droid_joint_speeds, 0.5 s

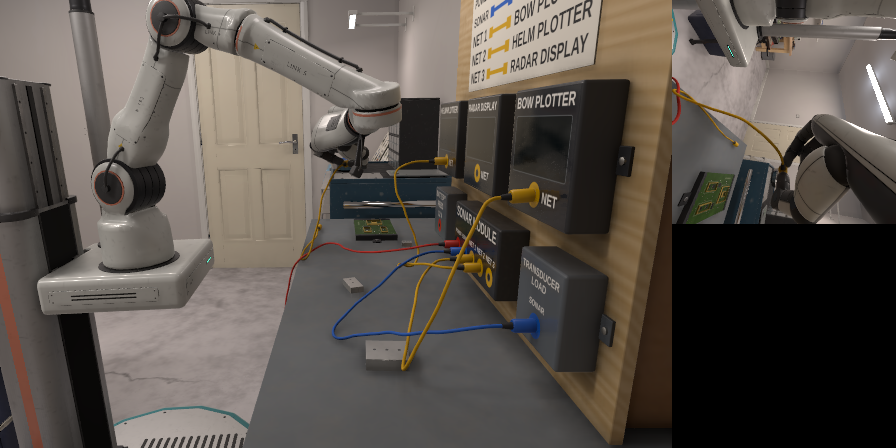R joints 18 23 96 -71 -137 41, 530 86 1073, 35 78 -51, -86 49 16, 2, tips 24 50 155, 26 81 156, 9 64 89, -14 60 79, -31 60 72. Torso joints 456. Base. Camera 448 -959 1175, 5 97 -23, 100 -5 -1

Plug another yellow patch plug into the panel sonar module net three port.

[0.43, 0.12, -0.14, 0.09, 0.05, 0.15, 1.00, 0.000, 0.000, 0.000, 0.000, 0.000, 0.000, 0.000, 0.000, 0.000, 0.000, 0.000, 0.000, 0.000, 0.000, 0.000, 0.000, 0.000, 0.000, 0.000]
